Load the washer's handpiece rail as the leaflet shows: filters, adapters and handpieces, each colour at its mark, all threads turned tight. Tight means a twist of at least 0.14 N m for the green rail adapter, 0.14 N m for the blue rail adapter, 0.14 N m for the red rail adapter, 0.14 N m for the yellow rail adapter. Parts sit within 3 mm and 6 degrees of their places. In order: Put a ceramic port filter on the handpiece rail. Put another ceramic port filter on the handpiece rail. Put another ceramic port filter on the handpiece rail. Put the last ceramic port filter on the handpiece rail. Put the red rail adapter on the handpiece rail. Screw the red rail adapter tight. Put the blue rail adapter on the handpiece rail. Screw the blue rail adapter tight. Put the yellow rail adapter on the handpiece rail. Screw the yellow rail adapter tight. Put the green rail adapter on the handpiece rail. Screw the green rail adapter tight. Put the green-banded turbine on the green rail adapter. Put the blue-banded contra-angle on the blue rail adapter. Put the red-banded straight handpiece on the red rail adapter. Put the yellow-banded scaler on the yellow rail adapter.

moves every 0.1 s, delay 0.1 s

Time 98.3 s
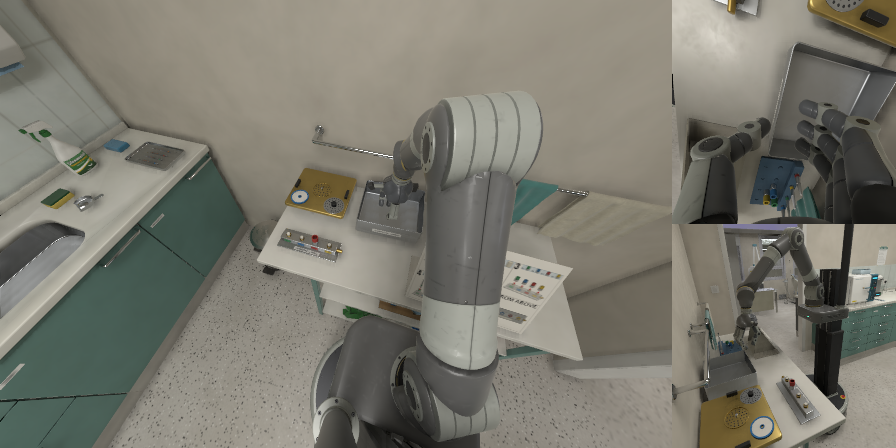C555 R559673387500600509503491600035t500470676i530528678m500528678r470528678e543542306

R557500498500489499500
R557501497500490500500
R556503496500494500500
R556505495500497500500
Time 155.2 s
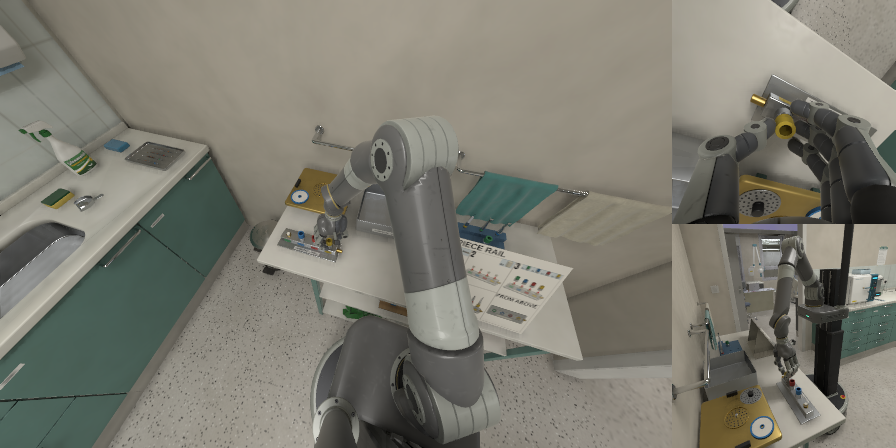C555 R493704368491600501401491509022t500478676i530517677m500523679r470517677e524554315

R499502498500559500500e465497483
R499502498500559500500
R499502498500558500500
R499502498500558500500
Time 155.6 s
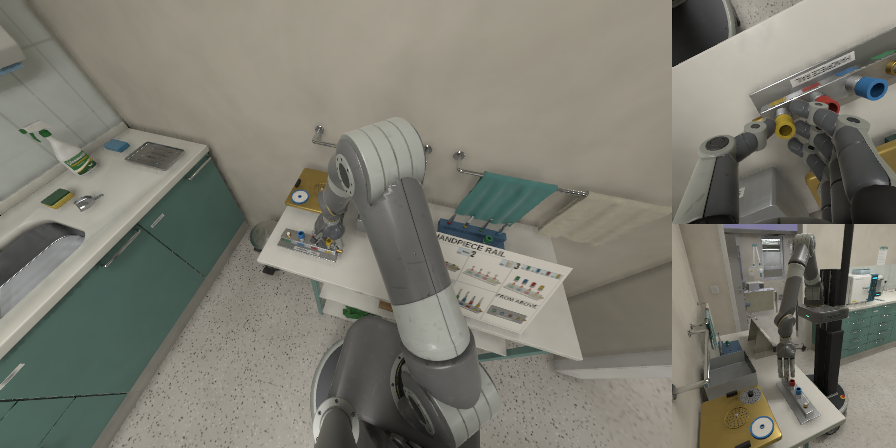C555 R493704368495600508445490583022t500478676i530516677m500523678r470517677e509553307

R499502499500559500500
R499502499500559500500e455515479
R499502500500559500500
R499502500500559500500
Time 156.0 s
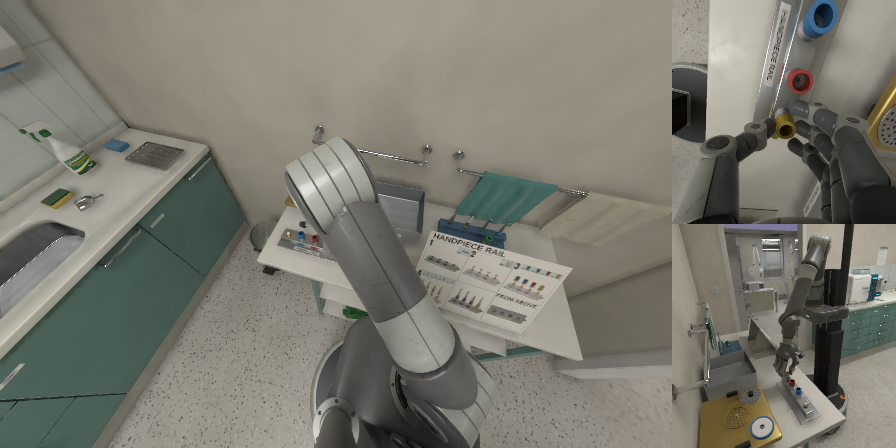C555 R493704368502600509529490595022t500478675i530516677m500524678r470517677e491559299

R499502500500559500500
R499502500500559500500
R500502500500559500500
R500502500500559500500
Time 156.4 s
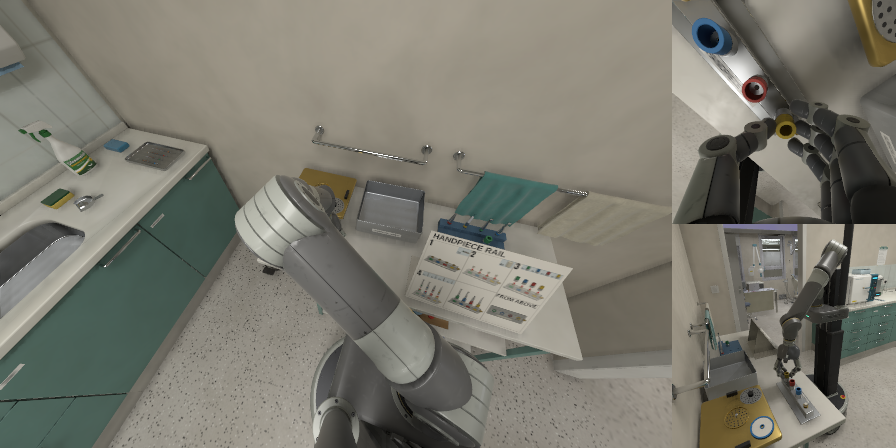C555 R492704368508600505588491547022t500478675i530516677m500524678r470517677e481566294

R500502500499559500500
R501502500499559500500e481531497
R501502500500554500500
R500502499500534500500
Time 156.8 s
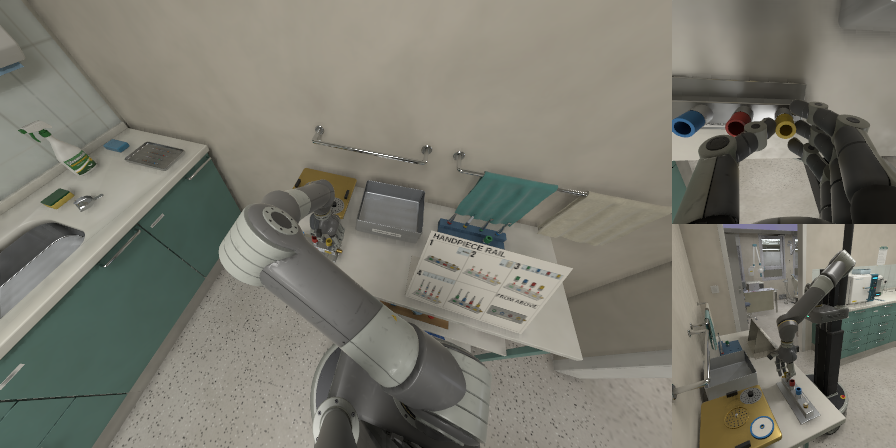C555 R492704369508600496587491452022t500478676i530516677m500523678r470517677e470581291

hold
hold
hold
R500497498t500503500m500494499
